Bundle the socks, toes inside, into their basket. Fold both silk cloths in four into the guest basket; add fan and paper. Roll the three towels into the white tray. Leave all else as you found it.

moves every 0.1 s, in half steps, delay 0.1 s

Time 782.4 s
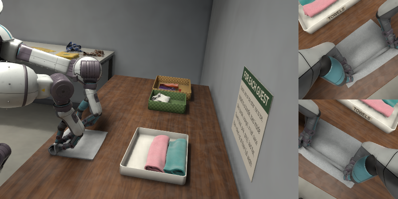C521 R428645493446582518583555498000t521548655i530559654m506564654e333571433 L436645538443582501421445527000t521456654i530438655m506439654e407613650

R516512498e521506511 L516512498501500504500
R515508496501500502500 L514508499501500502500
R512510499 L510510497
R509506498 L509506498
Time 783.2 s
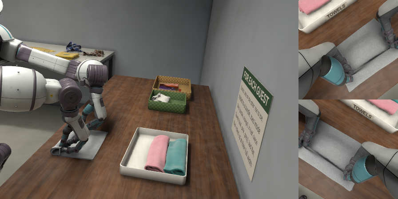C521 R431647493444581519582557498000t521548655i530559654m506564654e337572435 L439648538441581502423443527000t521456654i530438655m506439654e407613648

hold
hold
R502498499497500492500t502516495i500495498m500497499 L502498499500500493500t502484495i499507497m501502499
R502496499495502484500t501503498i500507502m500507500 L502496499498500484500t501495497i499495500m500492500
R502496499494502479500t500489499i500518502m500517500 L500496500499498478500t500508499i499483501m500488499
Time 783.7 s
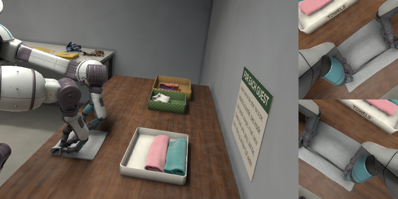C521 R432647492448584518585553497000t521548655i530560654m506565654e335572434 L440648537445584502420447527000t521456654i530438655m506438654e407612649

R501496502494502479500t500484499i501522502m500515500 L500496500500498477500t501512499i500479500m500482500
R503498500494502479500t501483499i500520500m500515500 L504498499499498478500t501515500i500479498m500484500e503490518
R504498499493502480500t500491499i500513499m500507500 L504498499500498480500t500508500i500489499m500488501
R504498499494502482500t500497500i499505499 L504496499500498480500
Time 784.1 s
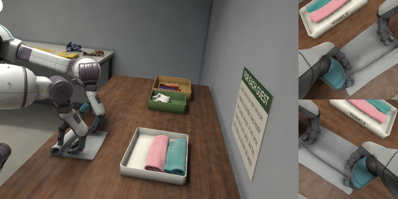C521 R433647492460590515591542494029t521533653i530581656m506582654e331572431 L441648537457590500413458526029t522467653i530417654m506420654e407612651

R506496501494500482500e480494490 L504496499500498480500
R504498499493500480500 L504498499500500480500
R504498499493502480500 L504498499500500480500
R504498499493502480500 L506496498500498480500
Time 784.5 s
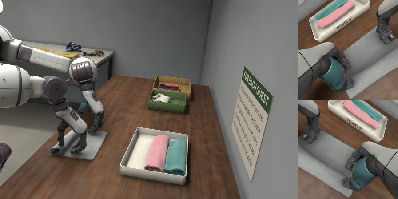C521 R434646492472595510595529492033t521532653i529584655m506584654e327572429 L442647537470595500408471526033t521469653i530415655m506416654e408611654

R504498499493500480500 L503498498501498479500
R506498501493500480500 L503498498501500479500
R506498501491500479500 L503498498501500479500
R503498500491500479500 L504498499501500479500e499490508
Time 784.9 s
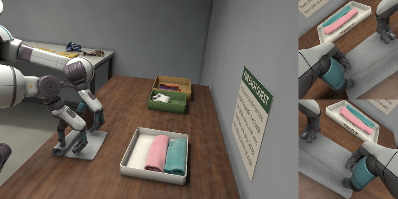C521 R436646492487599504599513489033t521532653i529584655m506584654e322573427 L444646537486599500404487525033t521469653i530415655m506416654e408610656

R503498500493500480500 L504498499501500479500
R503498500496500488500 L503498498499500486500
hold
hold
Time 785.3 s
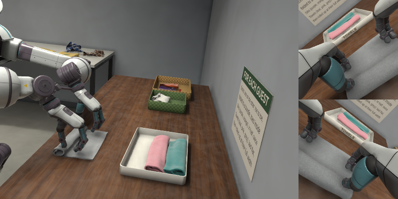C521 R437645492496600501599504489032t521532653i529584655m506584654e320573426 L445646536496600500403497525033t521469653i530415655m506416654e408609656

L501500502
hold
hold
R499500498
